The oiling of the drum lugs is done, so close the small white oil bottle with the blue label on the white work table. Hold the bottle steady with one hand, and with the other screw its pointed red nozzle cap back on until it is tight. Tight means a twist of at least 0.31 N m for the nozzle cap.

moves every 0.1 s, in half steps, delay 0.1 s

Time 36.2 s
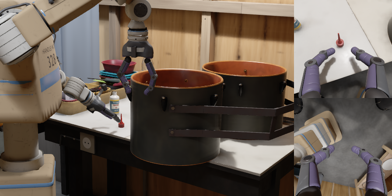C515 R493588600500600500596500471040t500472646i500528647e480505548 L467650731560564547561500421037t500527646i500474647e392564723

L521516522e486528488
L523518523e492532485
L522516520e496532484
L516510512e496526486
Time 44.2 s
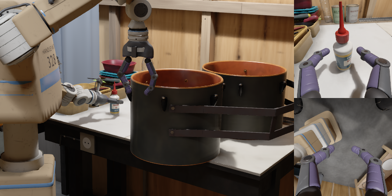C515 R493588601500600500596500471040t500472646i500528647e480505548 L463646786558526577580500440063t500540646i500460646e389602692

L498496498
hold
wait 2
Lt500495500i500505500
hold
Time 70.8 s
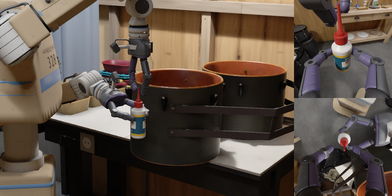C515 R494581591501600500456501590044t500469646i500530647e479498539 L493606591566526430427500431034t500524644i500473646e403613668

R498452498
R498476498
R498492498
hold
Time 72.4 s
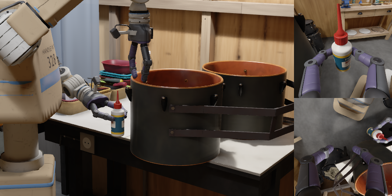C515 R494575591501600499456501590044t500469646i500530647e476495539 L473618635573526437435500424034t500524644i500473646e373592698

L466514589500462500500e414456472
L470512588502462498500e424460467
L472510590502460500500t500471488
L476506589500460500500
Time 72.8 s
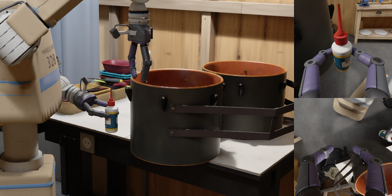C515 R494575591501600499456501590044t500469646i500530647e476495539 L468621652586526456455500411034t500524644i500473646e356582692

L479504591500460500500
L479504593500460500500
L481502593500460500500
L483500593500460500500
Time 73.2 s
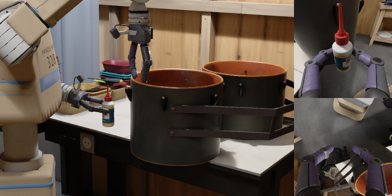C515 R494575591501600499456501590044t500469646i500530647e476495539 L464622675595526485484500401034t500525645i500474646e348577684

L485500592502460500500
L483500593502460500500
L484498590500462498500
L484500590500462500500
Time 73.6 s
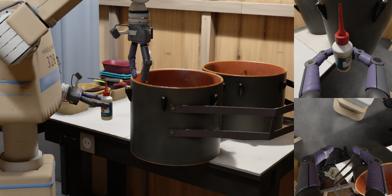C515 R494575591501600499456501590044t500469646i500530647e476495539 L462622694596526509509500400034t500525645i500474645e345577677

L484500590500462500500
L483498593500460500500
L485498592500462500500
L485498592500462500500e517528492
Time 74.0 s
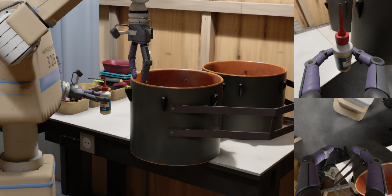C515 R494575591501600499456501590044t500469646i500530647e476495539 L458623718589526538539500408034t500525645i500475645e346582673

L486496590502462500500e524532495
L486496588502462500500e528536495
L486498590500462500500e534540498
L487498592500460500500e541542503
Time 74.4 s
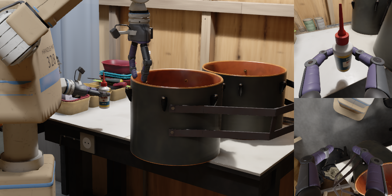C515 R494575591501600499456501590044t500469646i500530647e476495539 L456623736577525558560500420034t500525645i500475645e352589673

L489500592500462500500
L491504592500466502500
L495508591500470502500
L499514597500480500500
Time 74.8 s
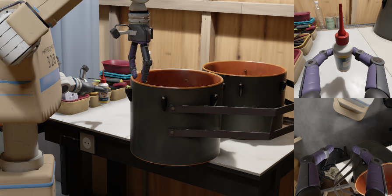C515 R494575591501600499456501590044t500469646i500530647e476495539 L454624757561526575578500437034t500525645i500475645e363597676

L506522598
L513528591
L520534582
L526540565
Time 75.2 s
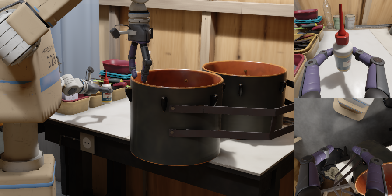C515 R494575591501600499456501590044t500469646i500530647e477495539 L457632779558525577580500440034t500525645i500475645e374599687

L528540549e563506539
L528538533e558506531
L524532519
L515526508
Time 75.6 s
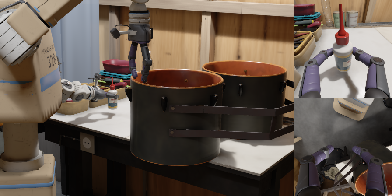C515 R494575591501600499456501590044t500469646i500530647e477495539 L463640786558525577580500440034t500525645i500475645e386601693

L504522502
L498516498
L498510496
L498508496
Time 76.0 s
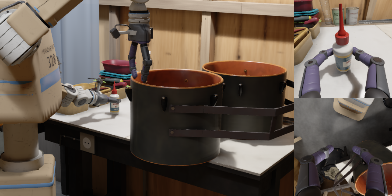C515 R494575591501600499456501590044t500469646i500530647e477495539 L463645786558526577580500440034t500525645i500475645e389602693

L500504498
L500500498
hold
hold
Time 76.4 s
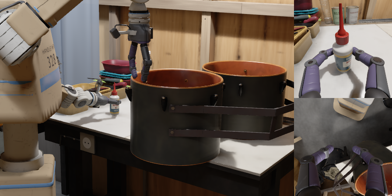C515 R494575591501600499456501590044t500469646i500530647e476495539 L463646786558526577580500440034t500525645i500475645e390602693

Lt500476491i500537482
Lt500492498i500514496
Lt500501500i500499500
Lt500503500i500497500
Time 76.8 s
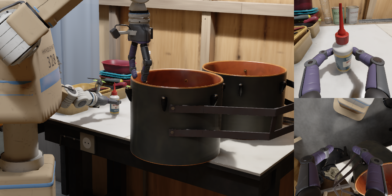C515 R494575591501600499456501590044t500469646i500530647e476495539 L463646786558526577580500440037t500527645i500473646e390602693

Lt500504500i500496500
Lt500507500i500494500
Li500495501
hold
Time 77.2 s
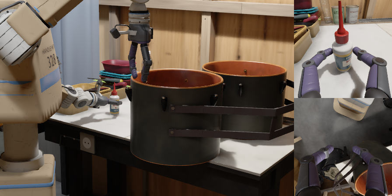C515 R494575591501600499456501590044t500469646i500530647e476495539 L463646786558526577580500440049t500533645i500467646e390602693

L498494496t500503501i500497501
L490490487i500498500
L481484476
L474474465
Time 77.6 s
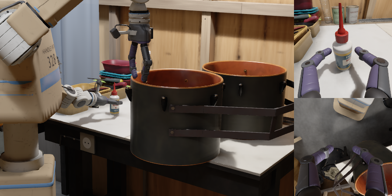C515 R494575591501600499456501590044t500469646i500530647e476495539 L462645784558526577580500440055t500536646i500465647e386602691

L471468459
L469460457
L469454457t500505500i500495500
L473454463e452484484
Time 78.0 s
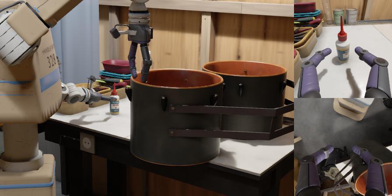C515 R494575591501600499456501590044t500469646i500530647e476495539 L455637775558526577580500440057t500537646i500464647e374600685

L478460468e460484489
L488474481
hold
hold
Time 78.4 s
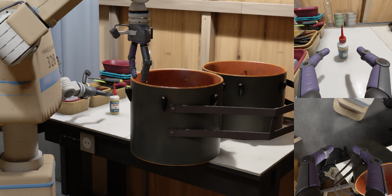C515 R494575591501600499456501590044t500469646i500530647e476495539 L452632771558526577580500440064t500541646i500460647e368598684

hold
L498496498
hold
hold
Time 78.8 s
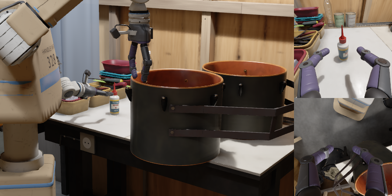C515 R494575591501600499456501590044t500469646i500530647e476495539 L452632771558526577580500440064t500541646i500460647e368598684

hold
hold
hold
hold
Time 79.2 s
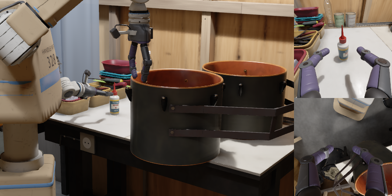C515 R494575591501600499456501590044t500469646i500530647e476495539 L452632771558526577580500440064t500541646i500460647e368598684

done
